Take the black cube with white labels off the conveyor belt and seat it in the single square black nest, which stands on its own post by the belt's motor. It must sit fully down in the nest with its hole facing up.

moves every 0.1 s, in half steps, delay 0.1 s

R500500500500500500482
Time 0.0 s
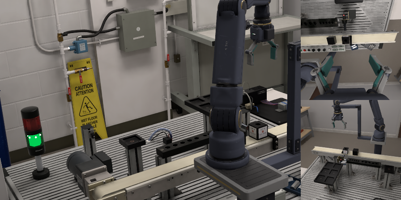C520 R592625676500600500587500549096e557563610

R497518497
R495544491
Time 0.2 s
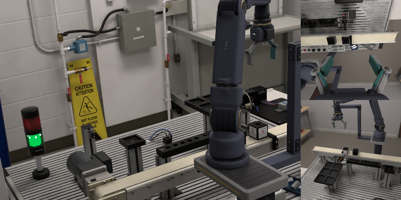C520 R592625676500600500587500549096e557563610

R491572486
R487592481
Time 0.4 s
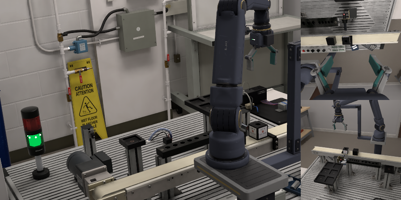C520 R592632675500600500587500549095e557563610

R486602479
R486604479
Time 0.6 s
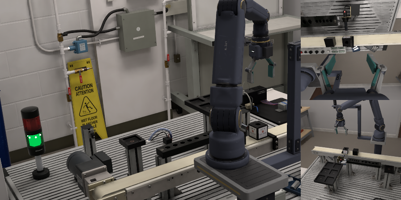C520 R590643673500600500587500549082e556563610

R487598481
R489588481
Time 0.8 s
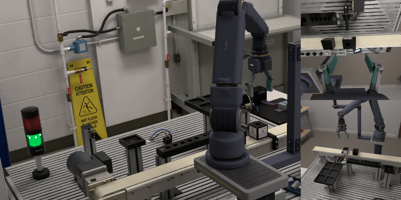C520 R589654670500600500587500549078e557563611

R490572484
R492554490
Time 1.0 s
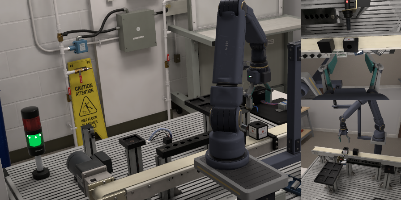C520 R588664668500600500587500549078e558564614

R495534493
hold
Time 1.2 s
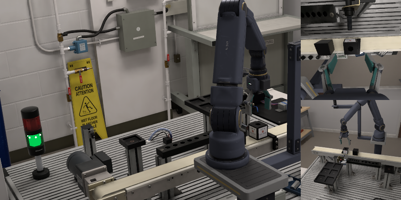C520 R587669668500600500587500549078e558565616

hold
hold
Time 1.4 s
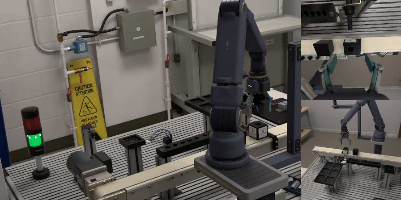C520 R587670667500600500587500549078e559566617

hold
R500516500
R499536503
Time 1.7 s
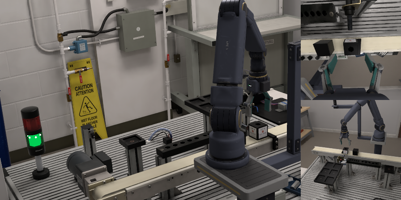C520 R587670667500600500587500549078e559566617

R498548501
R500554500
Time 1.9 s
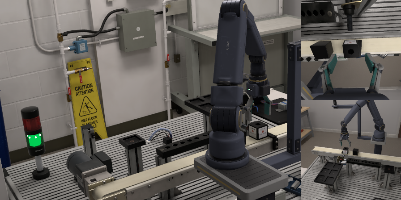C520 R587675668500600500587500549078e559567619

R500552500
R500544500500500500481
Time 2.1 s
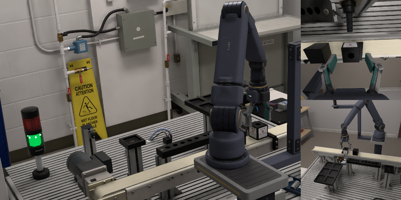C520 R587681667500600500587500549078e561569622

R500532500
R500522500
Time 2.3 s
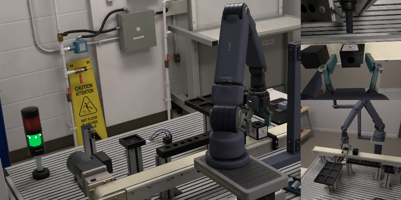C520 R587685667500600500587500549078e562571625

R500510500
hold
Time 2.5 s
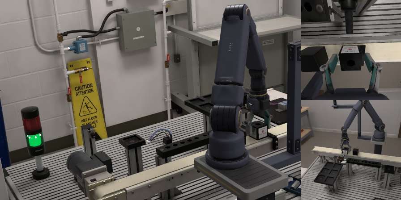C520 R587687668500600500587500549071e563572627

R500500500
R500500500500500500460
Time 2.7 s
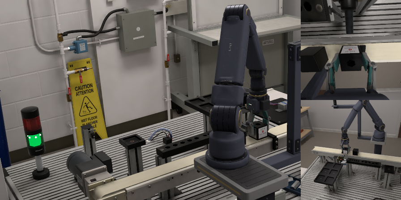C520 R587687667500600500587500549059e563572627

R500500500500500500460
R500500500500500500460
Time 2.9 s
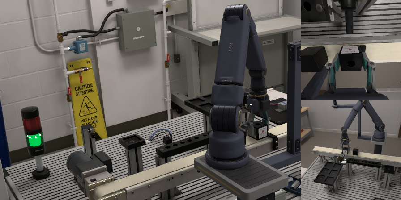C520 R587687667500600500587500549052e563572627

R498500501500500500460
R498500501500500500490
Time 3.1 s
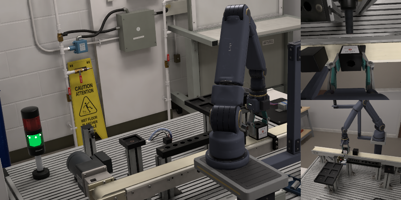C520 R587687667500600500587500549050e563572627

R500500500500500500490
R500500500500500500490
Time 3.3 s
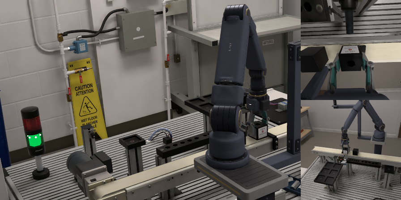C520 R586687667500600500587500549050e563572627

hold
hold
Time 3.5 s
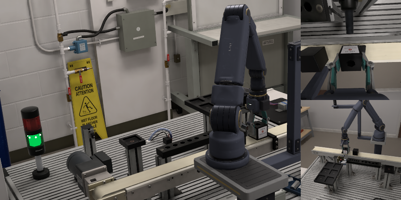C520 R586687667500600500587500549050e563572627

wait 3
R500482500
R500460500
R500438500
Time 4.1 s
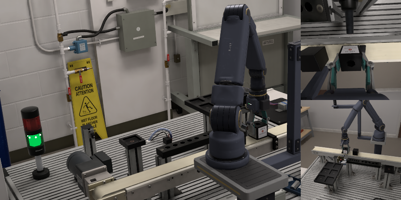C520 R586686667500600500587500549050e563572626

R496424499
R478416499
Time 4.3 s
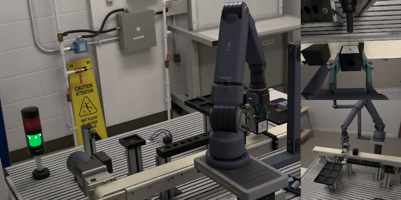C520 R586680667500600500587500549050e561569622

R456418496
R428438493
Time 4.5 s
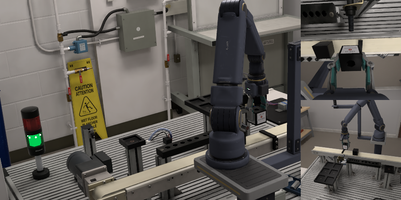C520 R584670667500600500587500549050e558565616

R406466492
R397486491
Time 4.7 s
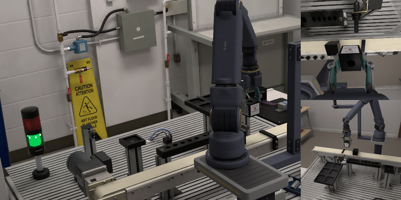C520 R577663667500600500587500549050e554562610

R395496490
R395500490
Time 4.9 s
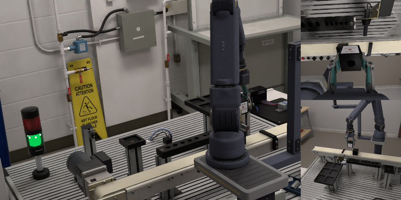C520 R566661666501600500587500549050e550561607

R395500490
R395500490
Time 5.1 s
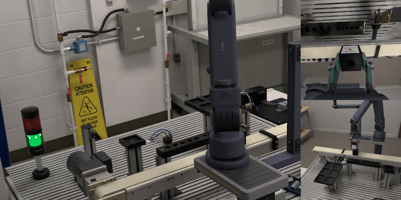C520 R554661665501600500587499549050e548560604

R393500491
R393500491
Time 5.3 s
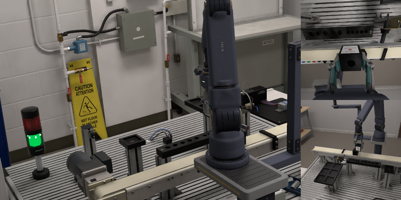C520 R543661663501600500587499549050e545560603

R395500490
R396500492
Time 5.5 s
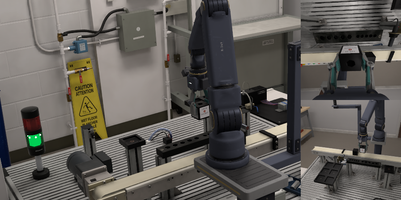C520 R531661662501600500587499549050e543560603

R394500493
R393500491
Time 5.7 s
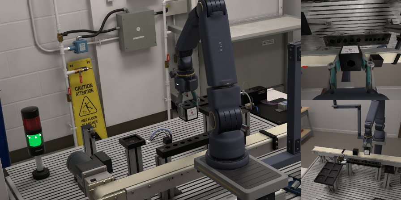C520 R519661661501600500587499549050e540561604

R393500491
R395500490
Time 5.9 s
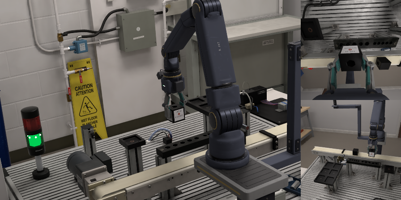C520 R508661660501600500587499549050e537561607

R396502492
R394506493
